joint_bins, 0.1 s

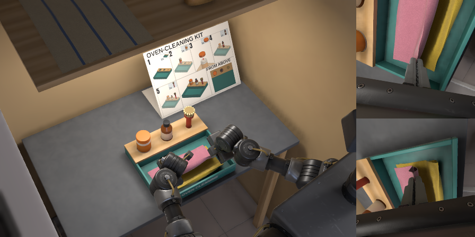R joints 25 -2 -32 79 20 -83 107, 604 -108 892, 38 -5 -92, -92 9 -38, 2. L joints 31 3 -21 72 -44 -72 -31, 624 100 893, 37 -12 -92, -92 9 -38, 2. Torso joints 900. Base. Camera -104 609 2306, 51 -39 -77, -60 -80 1

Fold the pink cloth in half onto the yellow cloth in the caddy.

126 126 130 126 128 127 127 0 126 127 131 125 125 126 128 0 128 128 128 128
